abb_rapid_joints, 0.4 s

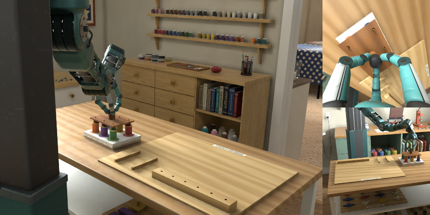R joints -19 51 58 28 -94 103, 630 210 969, 18 -14 -97, 12 -98 17, 25, tips 0 -22 152, 17 10 152, -18 10 152. Torso joints 706. Base. Camera -633 -582 1404, 88 40 -27, 42 -91 2
MoveAbsJ [-18.5,50.9,58.4,28.4,-94.2,103.4], vmax, fine, tool0;
g_MoveTo 25.5;
Set_thumb [0.0,-22.4,152.1];
Set_index [17.3,10.0,151.8];
Set_middle [-18.0,10.4,151.9];
Set_torso [706.1];
Set_base [0.0,0.0,0.0];

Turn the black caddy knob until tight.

MoveAbsJ [-23.3,50.7,58.7,3.9,-77.7,155.2], vmax, fine, tool0;
g_MoveTo 10.9;
Set_thumb [0.0,-11.1,147.3];
Set_index [3.1,2.5,144.4];
Set_middle [-3.6,2.7,144.4];
Set_base [-0.1,0.0,0.0];
